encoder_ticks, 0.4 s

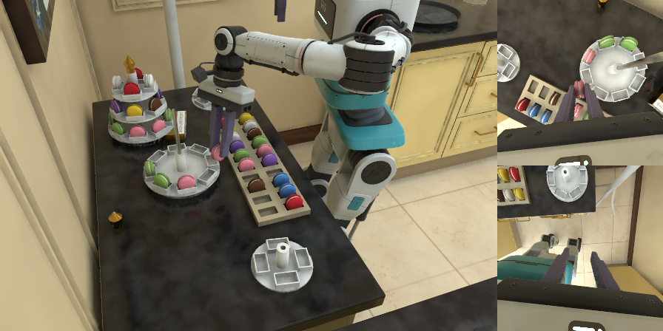R joints 134 52 -88 134 -45 97 -95, 240 -179 249, 0 0 -100, 0 -100 0, 50. L joints 119 59 -117 110 -92 86 95, 468 344 114, 16 19 -97, 73 -68 -1, 21. Torso joints 391. Base. Camera 472 1120 707, -7 -76 -64, -99 10 -1
3569,2642,1044,3570,1531,3147,965,50,3401,2723,719,3302,1006,3021,3132,21,391,0,0,2048

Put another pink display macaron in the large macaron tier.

3568,2642,1044,3571,1531,3146,965,50,3342,2656,692,3236,947,2972,3240,15,392,0,0,2048
